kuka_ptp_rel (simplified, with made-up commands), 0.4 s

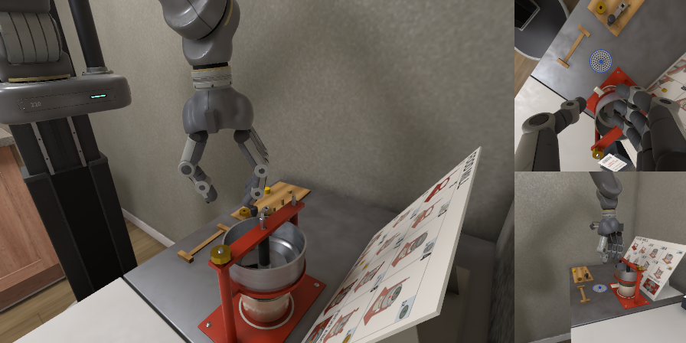R joints -5 38 16 106 -26 41 -28, 581 171 202, 4 3 -100, 68 73 5, 48, tips 0 -36 176, 30 34 178, 0 35 178, -30 34 178. Torso joints 899. Base. Camera 943 -73 426, -69 59 -41, 67 74 -5

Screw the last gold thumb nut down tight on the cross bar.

PTP_REL {A1 -1.05, A2 1.10, A3 5.65, A4 4.69, A5 -6.11, A6 -3.25, A7 -14.44}
GRIP(47.5)
